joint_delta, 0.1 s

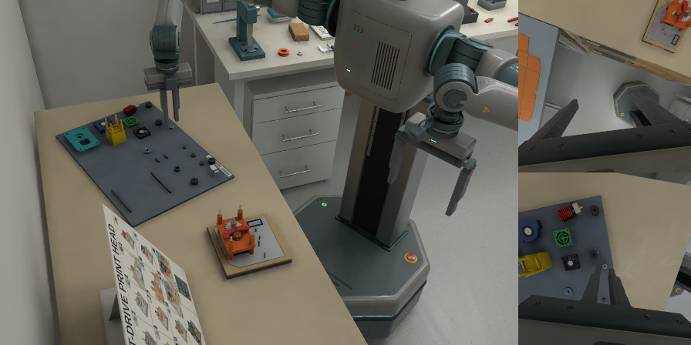R joints 93 75 -101 119 -93 83 -19, 475 -441 55, 0 0 -100, -89 47 0, 19. L joints 110 66 -88 124 109 -102 61, 454 346 251, 0 0 -100, 0 -100 0, 128. Torso joints 644. Base. Camera 1342 647 1043, -58 -49 -66, -67 74 4

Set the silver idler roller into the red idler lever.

R495499498499497495500506 B500500500
